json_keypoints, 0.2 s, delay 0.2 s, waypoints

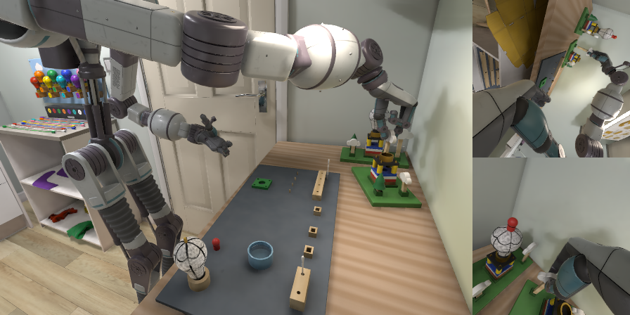R 890 127 147, 0 0 -100, 100 9 0, 0, tips 21 45 153, 24 73 155, 9 55 79. L 319 127 146, 30 -72 62, -69 29 66, 119, tips 21 14 152, 30 -130 154, 6 -130 154. Base. Camera 632 -689 415, -26 88 -40, 96 25 -7
{"right": {"points": [890.0, 127.2, 266.6, 880.2, 125.7, 146.6, 900.1, 127.5, 146.6], "thumb": [20.9, 45.2, 153.3], "index": [24.0, 72.8, 155.1], "middle": [8.8, 54.8, 79.1]}, "left": {"points": [283.3, 214.2, 71.1, 270.7, 147.5, 192.1, 366.8, 107.3, 100.1], "thumb": [21.5, 13.7, 151.9], "index": [29.9, -129.6, 153.6], "middle": [5.8, -130.1, 154.5]}, "base": [0.0, 0.0, 0.000]}

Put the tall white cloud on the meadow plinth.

{"right": {"points": [885.9, 127.4, 262.7, 879.4, 126.2, 142.4, 899.4, 127.7, 143.0], "thumb": [22.1, 52.9, 151.6], "index": [25.1, 65.3, 152.9], "middle": [8.8, 54.8, 79.0]}, "left": {"points": [283.5, 213.7, 71.0, 270.9, 147.0, 191.9, 367.1, 106.9, 99.9], "thumb": [21.5, 13.5, 151.9]}, "base": [0.2, 0.0, 0.000]}
